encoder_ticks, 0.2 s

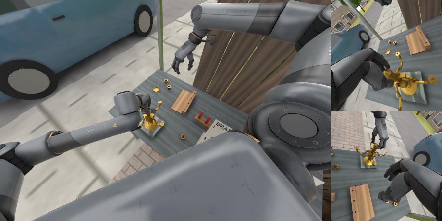R joints 81 87 -84 98 129 -66 -60, 539 -313 346, -7 -13 -99, 17 98 -14, 46, tips 17 15 124, 26 78 125, 6 78 125, -13 40 67. L joints 51 41 -77 125 24 -73 68, 446 -54 242, -1 0 -100, -87 50 1, 34, tips 17 -21 124, 26 -72 125, 6 -72 124, -13 -40 66. Torso joints 752. Base. Head -23 59. Camera 112 -26 751, 47 -20 -86, -39 -92 0
2970,3033,1095,3169,3511,1297,1367,46,17,15,124,26,78,125,6,78,125,-13,40,67,2628,2513,1172,3471,2319,1220,2824,34,17,-21,124,26,-72,125,6,-72,124,-13,-40,66,752,0,0,2048,1787,2721

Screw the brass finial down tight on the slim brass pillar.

2970,3033,1095,3169,3511,1297,1368,46,17,16,124,27,78,125,6,78,125,-13,40,67,2611,2417,1170,3438,2242,1011,3040,34,17,-22,124,26,-71,125,6,-72,124,-13,-40,67,751,0,0,2048,1787,2721
